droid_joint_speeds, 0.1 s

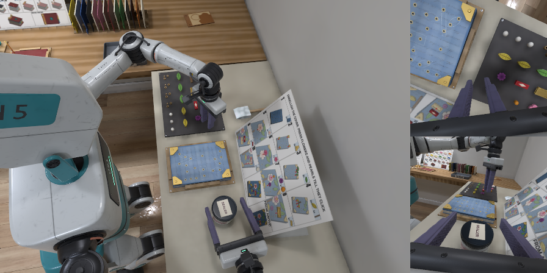R joints 81 76 -88 101 -20 61 -87, 438 -186 96, 7 95 -30, 100 -7 0, 105. L joints 103 31 -91 86 -79 96 -105, 505 149 64, 1 0 -100, -33 94 -1, 29. Torso joints 206. Base. Camera 284 -343 898, 20 45 -87, 94 -35 3

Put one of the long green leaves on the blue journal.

[-0.02, 0.00, -0.01, 0.00, 0.01, -0.01, -0.04, 0.18, 0.20, 0.76, -0.27, 0.44, 0.11, -0.09, 1.10, 0.78, 0.013, 0.000, 0.000, 0.00]
